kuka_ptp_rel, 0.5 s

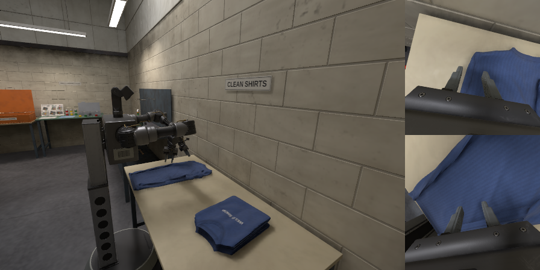R joints 95 6 -105 107 -60 5 -60, 411 26 134, -12 24 -96, 94 -30 -19, 42. L joints 97 20 -125 86 -46 -17 -26, 671 193 92, 47 -2 -88, -2 -100 1, 45. Torso joints 758. Base. Camera -88 -1366 722, 50 83 -24, 86 -51 2

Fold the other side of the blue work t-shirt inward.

R: PTP_REL {A1 -1.40, A2 -4.55, A3 -0.11, A4 2.08, A5 4.60, A6 1.34, A7 -12.56}
L: PTP_REL {A1 -0.99, A2 -0.34, A3 -0.34, A4 -0.93, A5 0.83, A6 -0.71, A7 -0.58}
L: GRIP(41.6)
SET_torso({t1 4.1})
